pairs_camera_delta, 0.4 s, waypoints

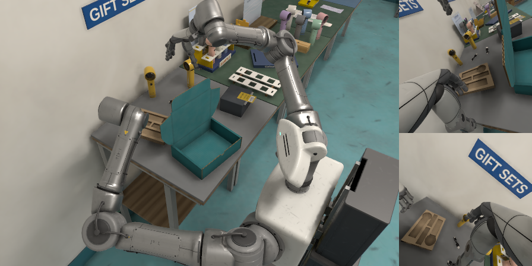R -67 -269 1175, 0 70 71, -83 -40 39, 104, tips 9 -10 133, 25 112 135, 7 113 135, -11 113 131. L -240 2 1160, 0 71 71, -2 71 -71, 65, tips 12 -10 134, 25 -91 136, 6 -91 135, -11 -93 131. Base. Camera 963, 0 -70 -71

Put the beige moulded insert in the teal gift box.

R: position x=+1 y=-1 z=+1 | L: position x=+37 y=-86 z=+130 rotation rx=+0.6 ry=+14.2 rz=+14.6 grip=+1 thumb thumb_x=+0 thumb_y=+1 thumb_z=+0 index index_x=+0 index_y=+0 index_z=+0 middle middle_x=+0 middle_y=+1 middle_z=+0 ring ring_x=+0 ring_y=+0 ring_z=+0 | base forward=+0 left=+0 turn_left=+0.0
